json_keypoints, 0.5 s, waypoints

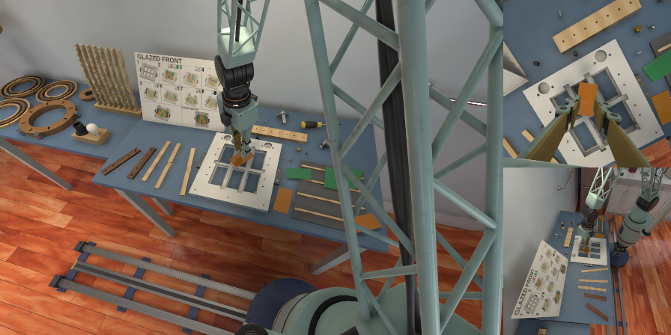R 560 395 936, 1 -2 -100, -60 -80 1, 35. Base. Camera 50 227 1581, 55 13 -82, 24 -97 0
{"arm": {"points": [559.4, 397.2, 1056.4, 577.0, 417.4, 936.2, 543.6, 373.2, 936.6]}, "base": [0.0, 0.0, 0.000]}

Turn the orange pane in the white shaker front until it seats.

{"arm": {"points": [559.3, 396.7, 1052.9, 576.5, 419.2, 933.1, 543.3, 374.8, 932.8]}}
